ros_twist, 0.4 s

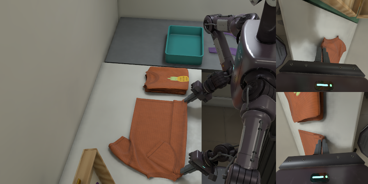R 308 -196 33, 69 2 -73, -73 -1 -69, 3. L 295 246 33, 69 1 -72, 72 1 69, 3. Base. Camera 328 1131 1245, 13 -74 -66, -99 -17 -1

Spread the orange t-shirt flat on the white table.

right_twist: {linear: {x: -0.018, y: -0.001, z: -0.023}, angular: {x: 0.00, y: -0.05, z: 0.00}}
right_gripper: {position: 0.000}
left_twist: {linear: {x: -0.018, y: 0.001, z: -0.020}, angular: {x: -0.01, y: -0.04, z: 0.00}}
left_gripper: {position: 0.000}
cmd_vel: {linear: {x: 0.000, y: 0.000}, angular: {z: 0.000}}
